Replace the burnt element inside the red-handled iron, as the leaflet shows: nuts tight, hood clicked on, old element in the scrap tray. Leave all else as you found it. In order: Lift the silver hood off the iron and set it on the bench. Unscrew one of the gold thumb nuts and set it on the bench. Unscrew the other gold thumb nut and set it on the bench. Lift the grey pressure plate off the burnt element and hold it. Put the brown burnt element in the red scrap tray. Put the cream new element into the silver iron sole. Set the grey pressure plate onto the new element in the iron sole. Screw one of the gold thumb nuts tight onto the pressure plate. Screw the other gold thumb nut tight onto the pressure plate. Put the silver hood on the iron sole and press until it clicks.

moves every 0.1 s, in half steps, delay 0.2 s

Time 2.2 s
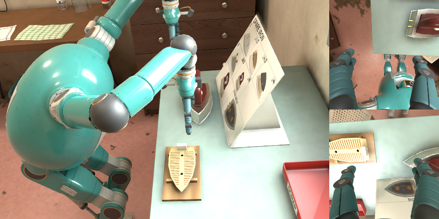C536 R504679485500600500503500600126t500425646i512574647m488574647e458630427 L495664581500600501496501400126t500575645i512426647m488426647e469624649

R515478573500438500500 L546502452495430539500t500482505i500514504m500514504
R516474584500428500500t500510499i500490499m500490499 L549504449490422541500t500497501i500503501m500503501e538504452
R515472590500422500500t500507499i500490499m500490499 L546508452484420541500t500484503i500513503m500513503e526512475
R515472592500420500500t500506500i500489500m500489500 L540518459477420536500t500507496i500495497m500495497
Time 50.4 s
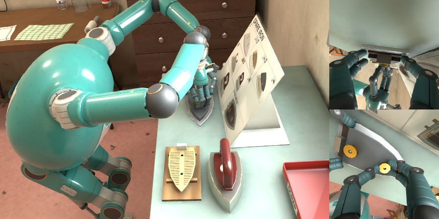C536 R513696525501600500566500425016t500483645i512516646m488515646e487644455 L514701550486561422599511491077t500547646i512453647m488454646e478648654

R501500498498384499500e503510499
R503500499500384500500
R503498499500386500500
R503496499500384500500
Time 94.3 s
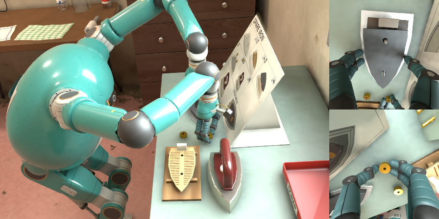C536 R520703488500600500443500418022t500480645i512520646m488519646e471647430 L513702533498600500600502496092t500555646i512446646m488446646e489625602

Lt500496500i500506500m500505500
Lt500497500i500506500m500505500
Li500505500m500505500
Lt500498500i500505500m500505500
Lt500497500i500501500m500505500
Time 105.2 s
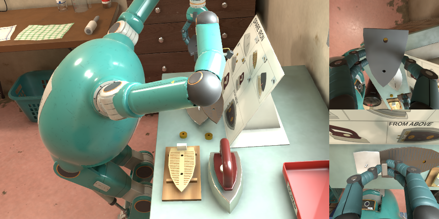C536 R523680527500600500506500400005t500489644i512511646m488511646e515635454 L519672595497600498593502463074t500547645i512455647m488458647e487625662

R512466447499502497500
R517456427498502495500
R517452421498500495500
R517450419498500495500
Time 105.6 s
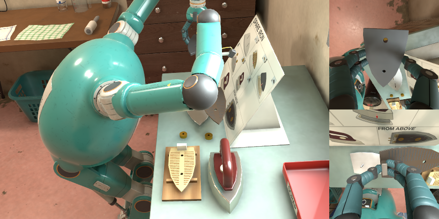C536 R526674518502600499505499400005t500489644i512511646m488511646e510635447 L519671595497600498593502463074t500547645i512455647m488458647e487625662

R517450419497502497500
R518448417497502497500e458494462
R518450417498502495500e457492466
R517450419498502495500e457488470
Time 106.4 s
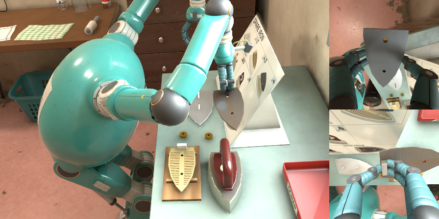C536 R535653482508600496503496400005t500489644i512511646m488511646e491631431 L519672595497600498593502463074t500547645i512455647m488458647e487626662

R546502421498502495500t500527484m500474486e482508485
R555526428496502494500
R558542437496502494500
R559550444496502494500
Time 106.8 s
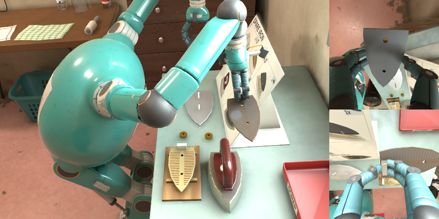C536 R544652465511599495501494400005t500489644i512511646m488511646e486631428 L519671595497600498593502463074t500547645i512455647m488458647e487625662

R559552446498500495500
R559554446498500495500
R559554446498502495500
R561552447496502494500
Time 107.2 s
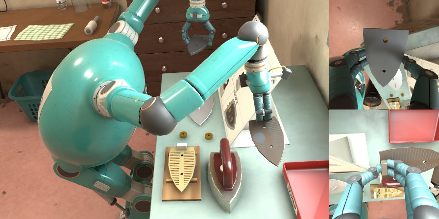C536 R556662454514599493500493400005t500489644i512511646m488511646e487635427 L519671595497600498593502463074t500547645i512455647m488458647e487625662

R561552447496502494500
R559554446498502495500
R556552448498502493500e516506508
R552546453
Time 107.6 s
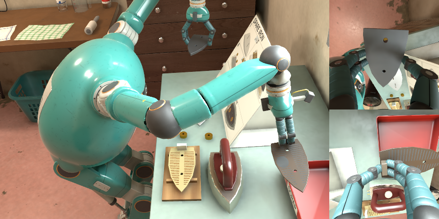C536 R571676441517598491498491400005t500489644i512511646m488511646e491639427 L519671595497600498593502463074t500547645i512455647m488458647e487625662

R545538461498500495500
R525524477
hold
R500498500
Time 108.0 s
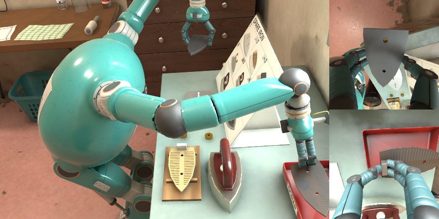C536 R581684433520597490497490401005t500489644i512511646m488511646e495640430 L519672595497600498593502463074t500547645i512455647m488458647e487625662

hold
hold
hold
hold
hold
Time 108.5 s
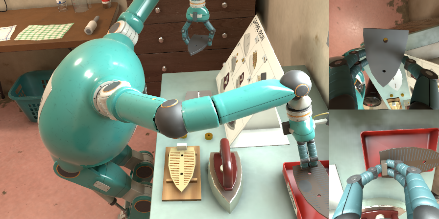C536 R581684433521597489497490401005t500489644i512511646m488511646e495640430 L519672595497600498593502463074t500547645i512455647m488458647e487625662

R497498501
hold
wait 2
R507514498
R514530496
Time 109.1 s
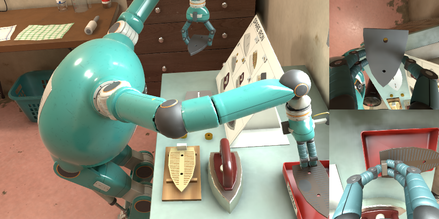C536 R581684433521597489497490401005t500489644i512511646m488511646e495640430 L519671595497600498593502463074t500547645i512455647m488458647e487625662

R510538497502498501500
R503540499
R500538500
R500536500
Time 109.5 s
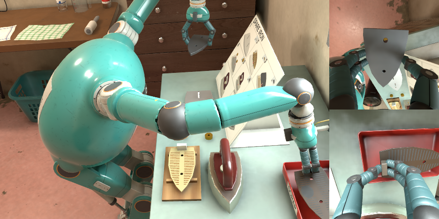C536 R583691432520597490498491400005t500489644i512511646m488511646e496642430 L519672595497600498593502463074t500547645i512455647m488458647e487625662

R500528500
R498518499t500521490i500480490m500480490
R498508499t500507497i500493497m500493497
Rt500499500i500501500m500501500
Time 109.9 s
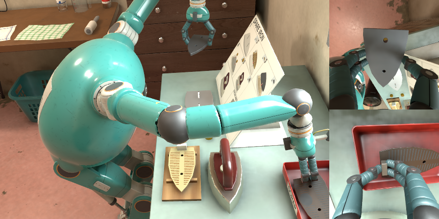C536 R583698432520597491498491400005t500489644i512511646m488511646e496644429 L519672595497600498593502463074t500547645i512455647m488458647e487625662

Rt500498500i500502500m500502500
Rt500498500i500503500m500503500
hold
hold
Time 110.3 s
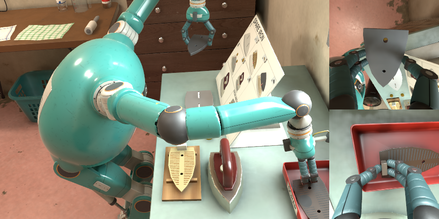C536 R583698432520597491498491400011t500486645i512514647m488514647e496644429 L519671595497600498593502463074t500547645i512455647m488458647e487625662

hold
Rt500499500i500501500m500501500
Rt500498500
Ri500501500m500501500
Rt500498501
hold
R500498500
R500486500
R500474500
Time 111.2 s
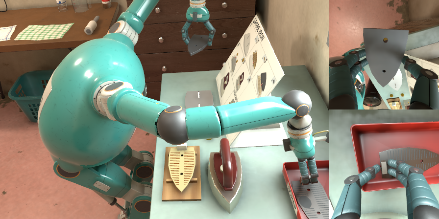C536 R583698432520597491498491400016t500483646i512516647m488516647e496644429 L519671595497600498593502463074t500547645i512455647m488458647e487625662

R500468500
R500472500
R500484500
hold
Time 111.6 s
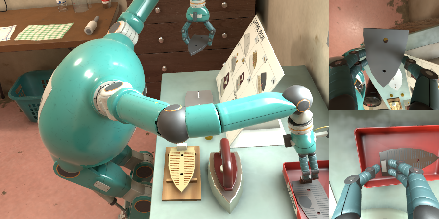C536 R583692432521597491498491400016t500482646i512516647m488516647e496643429 L519671595497600498593502463074t500547645i512455647m488458647e487625662

hold
hold
R490472509t500497500i500503500m500503500
R480442521501500503500
R472416531502498505500
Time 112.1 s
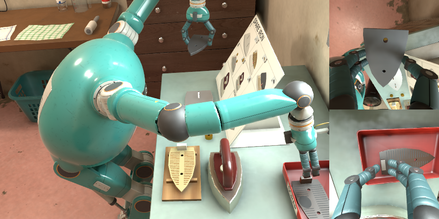C536 R582691433520597490498491400017t500482646i512516647m488516647e496642429 L519672595497600498593502463074t500547645i512455647m488458647e487625662

R469406536502498505500
R468404538502498505500e497462516
R462406542502498507500
R452418553504498508500
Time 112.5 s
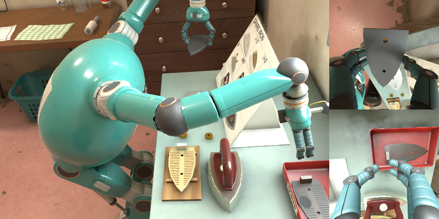C536 R576672439518598492500492400022t500480646i512519647m488519647e495636431 L519672595497600498593502463074t500547645i512455647m488458647e487625662

R442438564504498508500
R434462575504498508500
R430482580503498510500
R428500581505498510500
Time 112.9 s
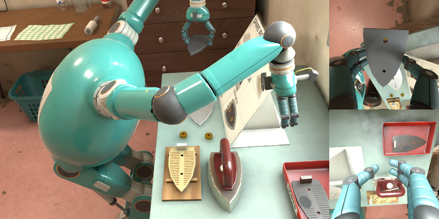C536 R567657450514599494501494400022t500480646i512519647m488519647e494632433 L519672595497600498593502463074t500547645i512455647m488458647e487625662

R428516579505496510500
R431536576506496508500
R437554571506498508500e487504489
R446572564504498508500
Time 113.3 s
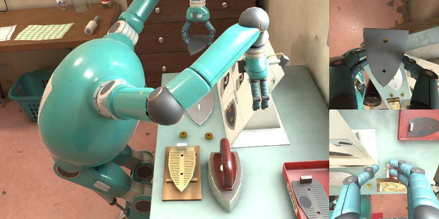C536 R551656467508600496504496400022t500480646i512519647m488519647e491631431 L519672595497600498593502463074t500547645i512455647m488458647e487625662

R454580554504498508500
R462574542
R472558531502500505500
R483532518
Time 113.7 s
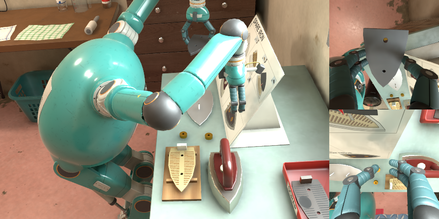C536 R539671481502600498506498400022t500480646i512519647m488519647e489633428 L519671595497600498593502463074t500547645i512455647m488458647e487625662

R494510506
hold
R500500500502498501500
hold
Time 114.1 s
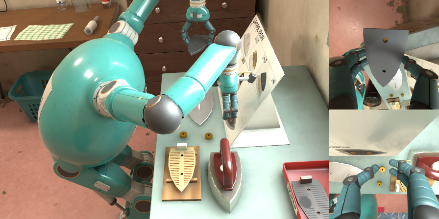C536 R534679486500600499506499400022t500480646i512519647m488519647e489635428 L519672595497600498593502463074t500547645i512455647m488458647e487625662

hold
B499500499
B490499495
B476497487
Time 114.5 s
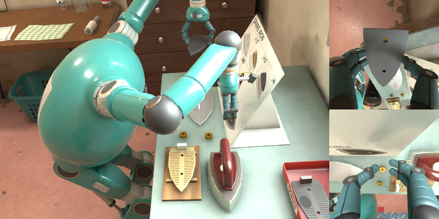C536 R534679486500600500507500400022t500480646i512519647m488519647e489635428 L519672595497600498593502463074t500547645i512455647m488458647e487625662

R492496497 B461494479
B451493474
B449493473
B455495476
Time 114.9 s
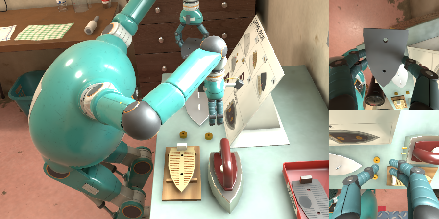C536 R520679478499600500502500400022t500480646i512519647m488519647e475635424 L509672588497600498591502459074t500547645i512455647m488458647e482625658

B467496482
B484498491
hold
hold
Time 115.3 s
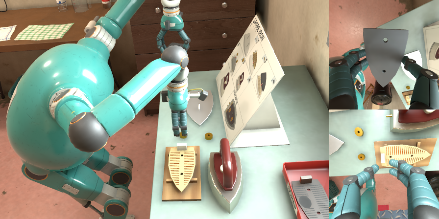C536 R496678469500600500496500400022t500480646i512519647m488519647e447635416 L493671579497600498588501453074t500547645i512455647m488458647e470625650

hold
hold
hold
hold
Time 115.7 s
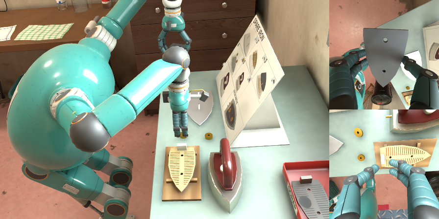C536 R498679469500600500496500400022t500480646i512519647m488519647e446635416 L494672579497600498588502453074t500547645i512455647m488458647e470625650

hold
hold
hold
hold
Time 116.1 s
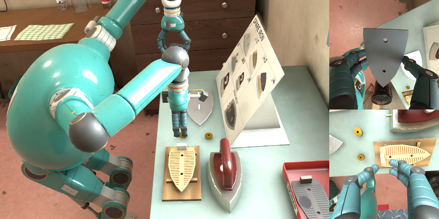C536 R498679469500600500496500400022t500480646i512519647m488519647e446635416 L494672579497600498588502453074t500547645i512455647m488458647e470625650

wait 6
R502500501
hold
hold
hold
R499520502t500501500i500499500m500499500
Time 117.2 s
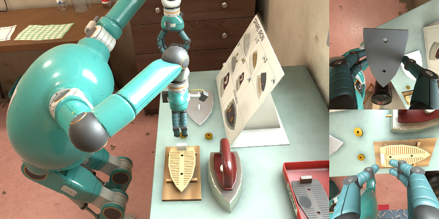C536 R498679469500600500496500400022t500480646i512519647m488519647e446635416 L494672579497600498588502453074t500547645i512455647m488458647e470625650

R499540504
R499552504
R499554504
R499544504
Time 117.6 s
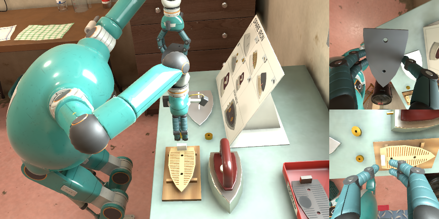C536 R498684469500600500496500400021t500480646i512518647m488518647e446636416 L494671579497600498588502453074t500547645i512455647m488458647e470625650

R499530502
R499526502
R498524499
R498514499
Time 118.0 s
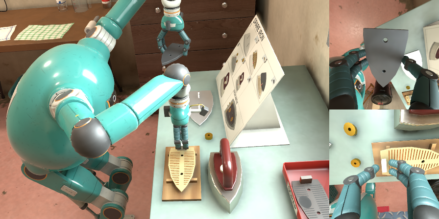C536 R498693470500600500496500400020t500480646i512518647m488518647e447638415 L494671579497600498588502453074t500547645i512455647m488458647e470625650

hold
R500500500
Rt500505500i500496500m500496500
Rt500506500i500495500m500495500
Rt500506500i500495500m500495500
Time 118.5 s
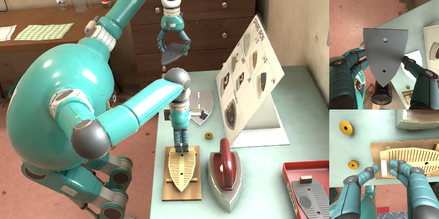C536 R498696470500600500496500400020t500481646i512518647m488518647e446639415 L494671579497600498588502453074t500547645i512455647m488458647e470625650

Rt500506500i500495500m500495500
Rt500506500i500495500m500495500
Rt500502499i500499499m500499499
Rt500513493i500490495m500490495
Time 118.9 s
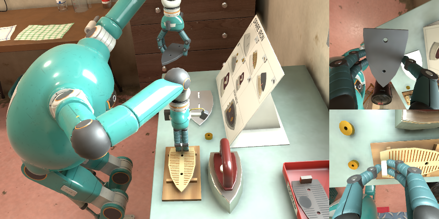C536 R498696470500600500496500400009t500487647i512513647m488513647e447639415 L494671579497600498588502453074t500547645i512455647m488458647e470625650

Rt500525485i500481490m500481490
Rt500532479i500475487m500475487
R500494500t500530481
R500488500
R500486500
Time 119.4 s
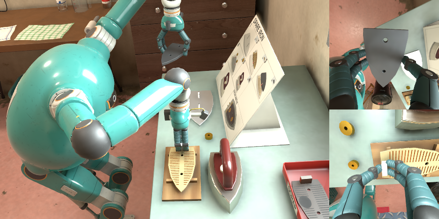C536 R498696470500600500496500400005t500489645i512512646m488512646e447639415 L494672579497600498588502453074t500547645i512455647m488458647e470625650

R500484500
R500480500
R498480499
R498488499
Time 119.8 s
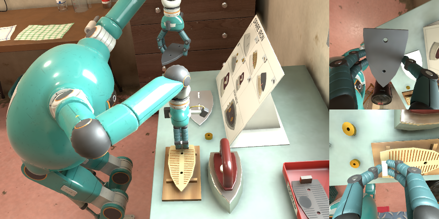C536 R498693470500600500496500400005t500490644i512512646m488512646e447639415 L494671579497600498588502453074t500547645i512455647m488458647e470625650

R500496500
hold
hold
hold
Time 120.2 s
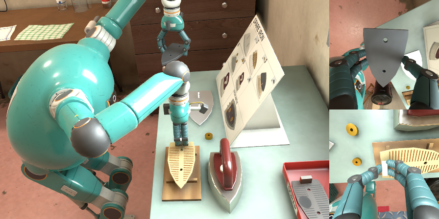C536 R498690470500600500496500400005t500490644i512512646m488512646e447638415 L494672579497600498588502453074t500547645i512455647m488458647e470625650

R506498532498498499500e523484519 L501520504
R514496568 L502546511
R519492591 L506566519
R522494596498500499500 L507570522
R521494598498500499500 L505564516
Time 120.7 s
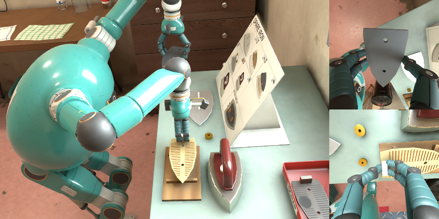C536 R500690480500600499496499400005t500490644i512512646m488512646e456634422 L495679580497600498588502453074t500547645i512455647m488458647e470629652

R520494600498500499500e565472575 L502550513
R521494598 L502526507
R521494598498500499500
R521494598
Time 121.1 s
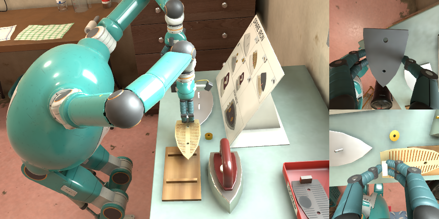C536 R504689501500600497496497400005t500490644i512512646m488512646e470629438 L496692584497600498588502453074t500547645i512455647m488458647e470634655

R519494598498500499500e543486589
R521494598e538488593
R521494598498498499500e532494596
R519494598e527498598
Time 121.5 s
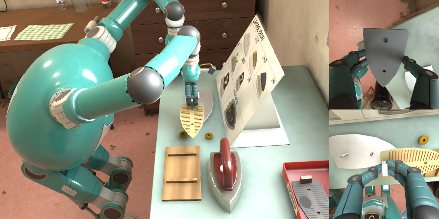C536 R508688520500600496496496400005t500490644i512512646m488512646e479627453 L496693584497600498588502453074t500547645i512455647m488458647e470634655

R519494598498500499500e521502598
R518494589e515504592 L498496499
R515496573e507502579
R508496543e501502545
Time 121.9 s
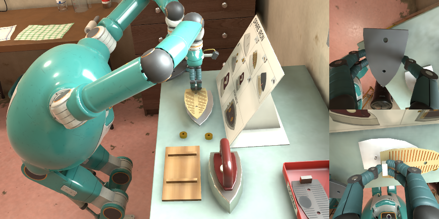C536 R513686544500600494497494400005t500490644i512512646m488512646e486627480 L496693584497600498588502453074t500547645i512455647m488458647e470634655

hold
hold
hold
hold
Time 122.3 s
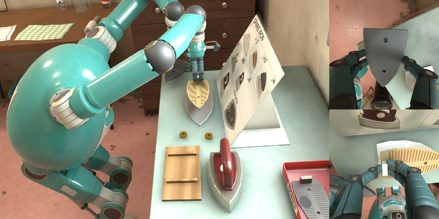C536 R515686552500600494497494400005t500490644i512512646m488512646e486627486 L496693584497600498588502453074t500547645i512455647m488458647e470634655

R501516498
R501532498498500499500
R501530498
R500520500
